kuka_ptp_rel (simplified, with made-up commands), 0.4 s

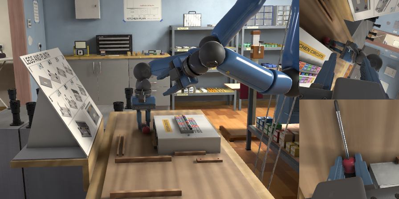R joints -18 38 42 0 -81 102, 613 -42 25, 0 0 -100, -99 -10 0, 24. L joints 18 3 112 54 -86 33, 545 181 229, 56 -67 -50, 32 -38 87, 48. Torso joints 794. Base. Camera 645 1301 414, -4 -98 -20, -100 5 -1

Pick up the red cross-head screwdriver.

R: PTP_REL {A1 0.19, A2 0.21, A3 7.25, A4 7.50, A5 -7.09, A6 -10.14}
R: GRIP(0.0)
L: PTP_REL {A1 -4.96, A2 0.10, A3 -0.17, A4 -2.40, A5 3.61, A6 2.66}
